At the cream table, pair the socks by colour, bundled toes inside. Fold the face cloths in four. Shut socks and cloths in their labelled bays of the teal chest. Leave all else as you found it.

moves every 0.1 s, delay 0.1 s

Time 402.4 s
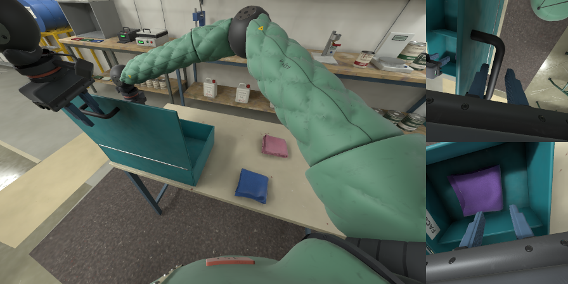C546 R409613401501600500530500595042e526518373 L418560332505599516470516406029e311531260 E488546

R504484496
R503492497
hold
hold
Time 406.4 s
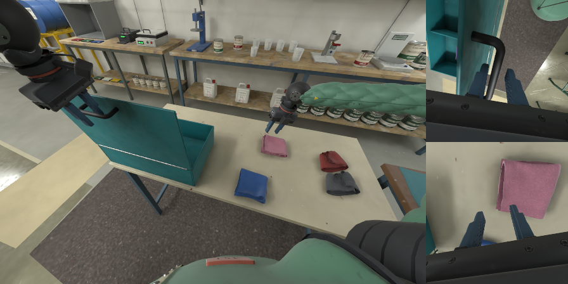C546 R574625388480598503598520503042e678542306 L418560332505599516470516406029e309531260 E488546

R531519496499508502500
R528520496499507502500
R526521496499506502500
R523520496499506502500
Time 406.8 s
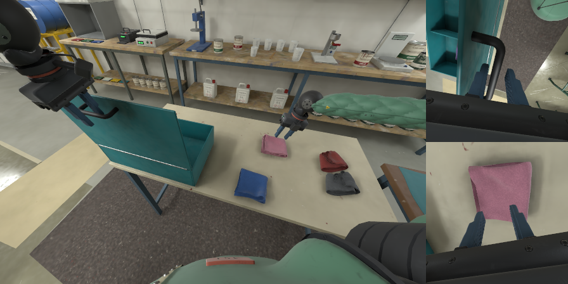C546 R587633387477597505597523489042e683548295 L418560332505599516470516406029e309531260 E488546

R518517497499505501500
R513513497499504501500
R508509497
R504505498500501500500
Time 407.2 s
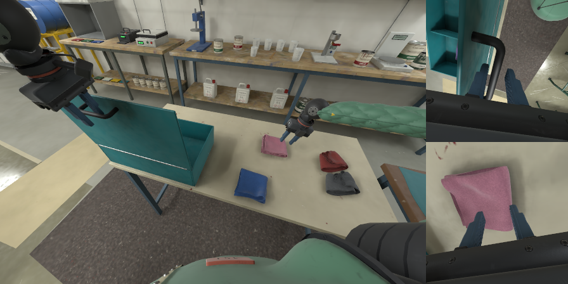C546 R596640386475597505595525482042e685550290 L418560332505599516470516406029e309531260 E488546

hold
hold
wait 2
R499500499
R498500499
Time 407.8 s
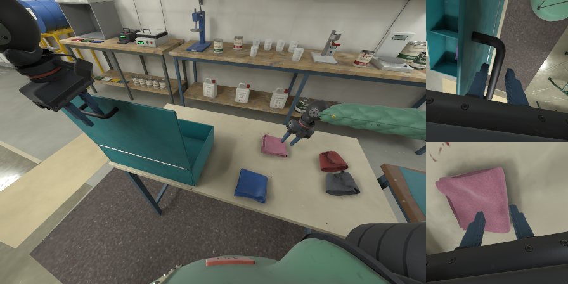C546 R597641386475597505595525481042e685551289 L418560332505599516470516406029e309531260 E488546

R497500498
hold
hold
hold
R500503500500501500500
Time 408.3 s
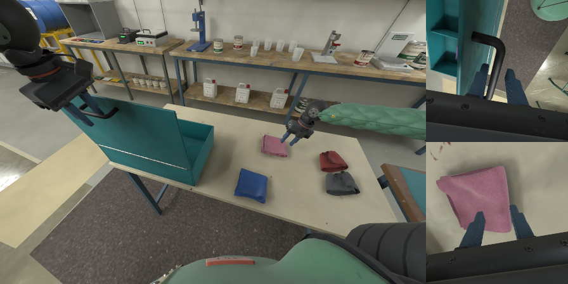C546 R596641386475597505595525481042e685550289 L418560332505599516470516406029e309531260 E488546

R500506501
R501509502500502500500
R501511502501503500500
R500513502
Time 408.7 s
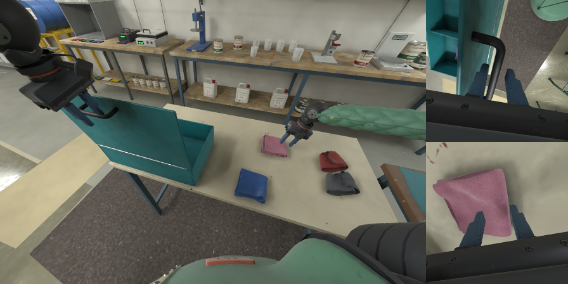C546 R596644387475597505594525479042e684550291 L418560332505599516470516406029e309531260 E488546

R500513501500502499500
R500511500
R500508499
R500505499
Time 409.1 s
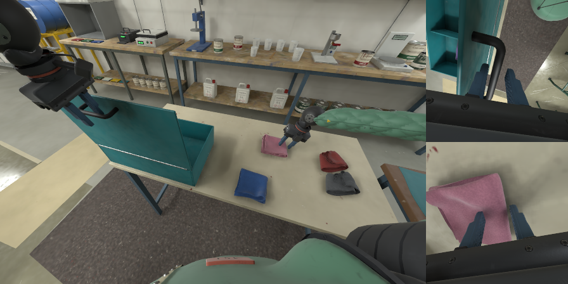C546 R596649387476597506594524477042e684551293 L418560332505599516470516406029e309531260 E488546

R499504499
R499502499
hold
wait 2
R499502499
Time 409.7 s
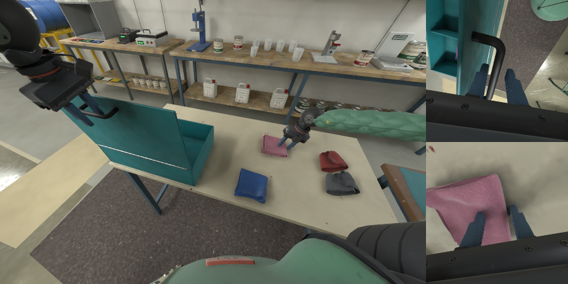C546 R596650387476597506594525477042e683551293 L418560332505599516470516406029e309531260 E488546

hold
R499502499
R499502499
hold
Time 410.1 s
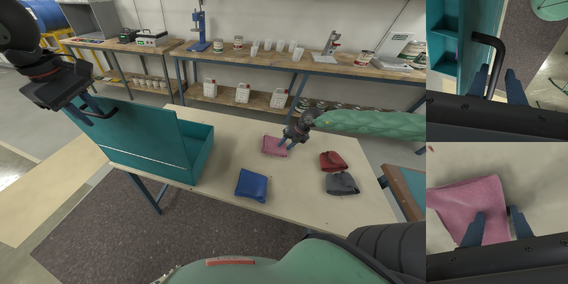C546 R596651387476597506594525477042e683551294 L418560332505599516470516406029e309531260 E488546

R500502499
hold
R499502499501500500494
R497501500
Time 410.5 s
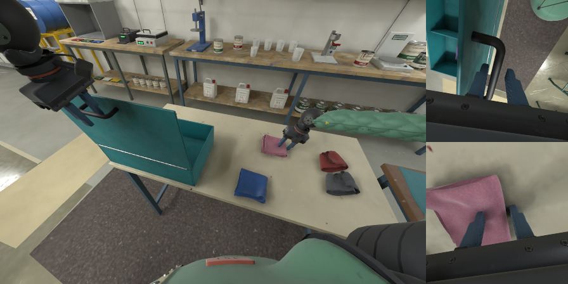C546 R596651387476597506594525477042e683551294 L418560332505599516470516406029e309531260 E488546

R496501500500500500488
R496501500
R496501500500500500492
R496501500
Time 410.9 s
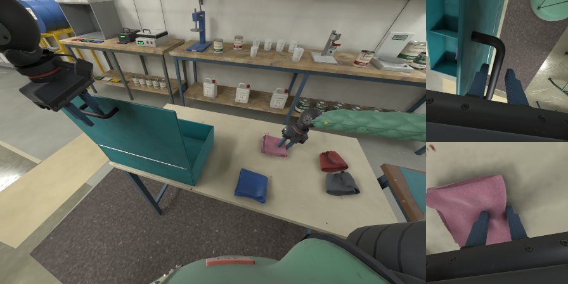C546 R595651388476597506594525477024e683551295 L418560332505599516470516406029e309531260 E488546

R496502500500500500493
R496502500
R497502500500500499493
R496502500
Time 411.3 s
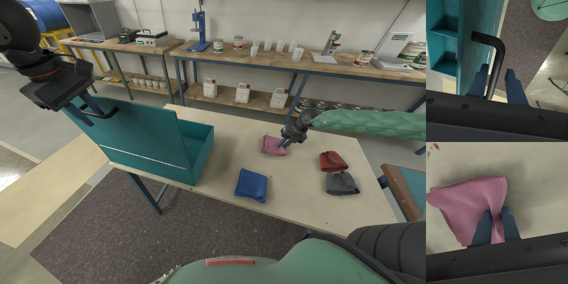C546 R593651388476597506594525477014e682551296 L418560332505599516470516406029e310531260 E488546

R497502499500500500493
R498502499500500500493
R499502499500500500494
R499502499500500500494
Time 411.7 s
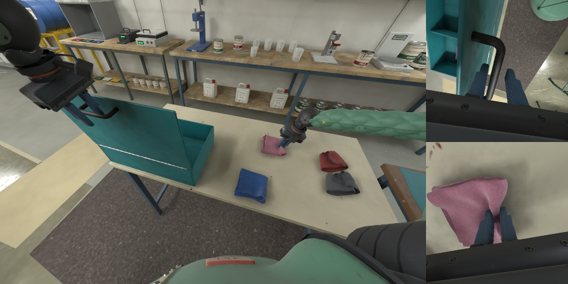C546 R593651388476597506594525477011e682550297 L418560332505599516470516406029e310531260 E488546

R500502499500500500494
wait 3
R499499499
R499495499500500499500
R498490499
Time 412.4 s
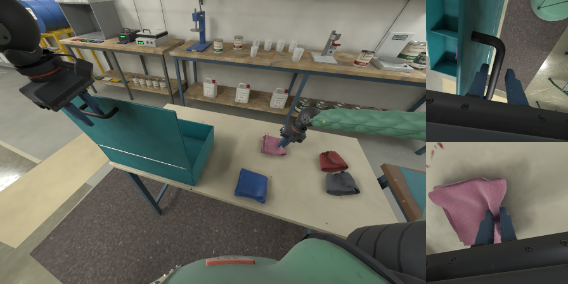C546 R592650388476597506594525477010e682550297 L418560332505599516470516406029e309531260 E488546

R496485500499500498500
R495479501
R493476501499500498500
R492473501500500498500
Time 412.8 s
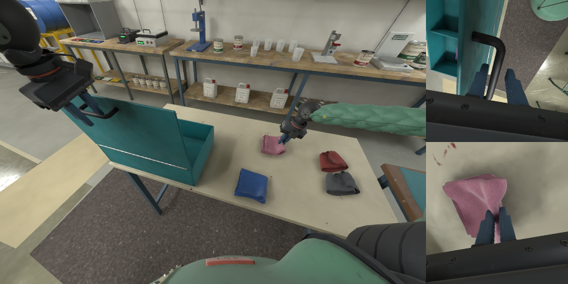C546 R591643389478597505595523477010e682550297 L418560332505599516470516406029e309531260 E488546

R490471502500499498500
R488471502499498498500
R486471502499498498500
R484471503500499498500
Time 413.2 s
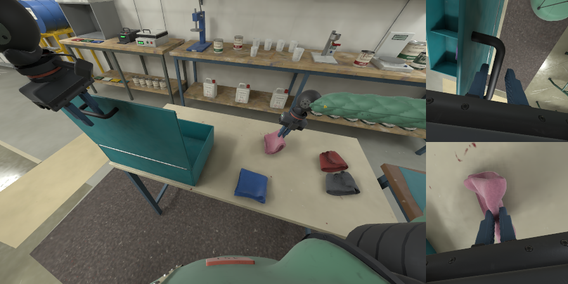C546 R586631390481598504596520478010e681548298 L418560332505599516470516406029e309531260 E488546

R483471503500498498500e491488517
R480470503499494498500e491486519
R477470502500490499500e489485520
R474471501500488500500e488487521 Le500499500
